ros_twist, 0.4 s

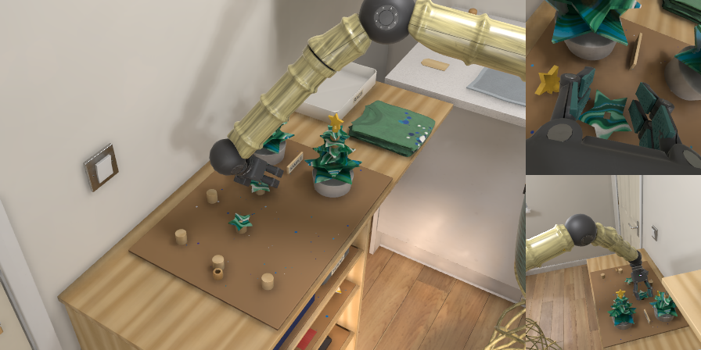R 837 -17 55, 3 -68 -73, -100 -4 0, 64. Camera 98 1034 1151, 44 -62 -65, -83 -56 -3

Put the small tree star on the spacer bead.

twist: {linear: {x: 0.000, y: 0.000, z: -0.002}, angular: {x: -0.01, y: 0.00, z: 0.01}}
gripper: {position: 0.041}
